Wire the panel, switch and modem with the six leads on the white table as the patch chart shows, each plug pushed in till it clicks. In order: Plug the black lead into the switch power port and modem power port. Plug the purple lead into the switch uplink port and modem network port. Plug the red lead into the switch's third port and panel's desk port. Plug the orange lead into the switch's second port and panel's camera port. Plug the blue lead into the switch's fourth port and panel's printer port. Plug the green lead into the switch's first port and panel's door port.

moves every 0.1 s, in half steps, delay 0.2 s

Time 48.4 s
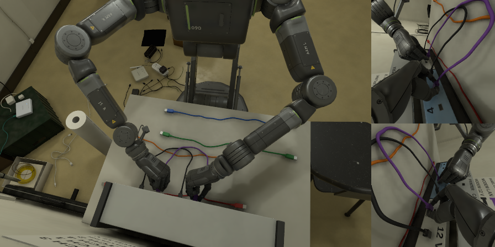C563 R459701287489576436596493474004t516533624i516559625m507544565r490542557l479541552e407620377 L490700280481572433597501475003t516468623i517443625m507455563r490457556l478459551e585657349

R499494494
R497494495
hold
R499496498500500500500t500507498r500500501l500500501
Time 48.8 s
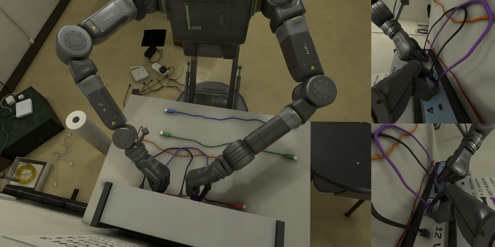C563 R459700286489576436596493475004t516533624i516559625m507544565r490542557l479541552e408620376 L490699280481572433597501475003t516468623i517443625m507455563r490457556l478459551e585657349

Rt499508498i501493498r500501500
Rt500509497i502491497m500501499l500500499
Rt500510497i502490497m500501498r500500498
R500500500492500502500t501520493i503480492m499500500r500499500l501500500 Lt501478492i503521491m500500501l500500501
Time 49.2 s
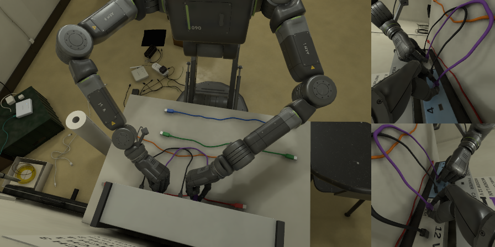C563 R459700286489577437596493475003t516534624i516559625m507545565r490543558l478541552e408619376 L490699280481572433597501475003t516468623i517443625m507455563r490457556l478459551e585657349

R503502501480500506500t503532485i506468483 Lt503466484i506533481r500500501
R501504502471502509500t504538480i508464479 L499500503490500503500t504463481i506535478
R499502503466502509500t504535483i507467482m500500499r500501499l500500499 L499502503474500507500t504462481i505536478m500500499r500500499
R498502501464502508500t504538480i508465479 L501504502463500511500i507536478r500500499l500500499
